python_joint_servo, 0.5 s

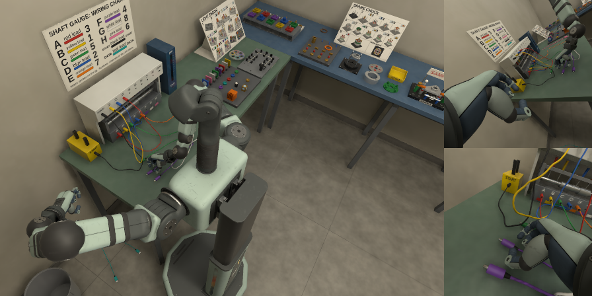R joints 101 21 22 124 -17 54 -16, 414 -55 880, 6 54 -84, 99 -13 -1, 14, tips 14 21 91, 14 58 92, 5 37 63, -8 34 56. L joints 169 45 -38 118 -38 -36 -70, 393 302 1102, 5 -41 -91, -67 66 -34, 14, tips 14 -21 90, 14 -58 91, 6 -37 62, -8 -34 55. Torso joints 808. Base. Camera -255 452 2106, 31 -54 -79, -81 -59 8
right.servo_j([1.755, 0.360, 0.388, 2.171, -0.300, 0.948, -0.280])
right.gripper.move(0.014)
right.move_thumb(0.014, 0.021, 0.091)
right.move_index(0.014, 0.058, 0.092)
right.move_middle(0.005, 0.037, 0.063)
right.move_ring(-0.008, 0.034, 0.056)
left.servo_j([2.958, 0.778, -0.658, 2.066, -0.655, -0.626, -1.223])
left.gripper.move(0.014)
left.move_thumb(0.014, -0.021, 0.090)
left.move_index(0.014, -0.058, 0.091)
left.move_middle(0.006, -0.037, 0.062)
left.move_ring(-0.008, -0.034, 0.055)
torso.move(0.808)
base.move(0.000, 0.000, 0.000)

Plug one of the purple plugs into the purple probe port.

right.servo_j([1.678, 0.314, 0.401, 2.090, -0.312, 0.955, -0.271])
left.servo_j([2.958, 0.778, -0.658, 2.066, -0.655, -0.627, -1.223])
left.gripper.move(0.013)
left.move_middle(0.006, -0.036, 0.062)
left.move_ring(-0.009, -0.034, 0.056)
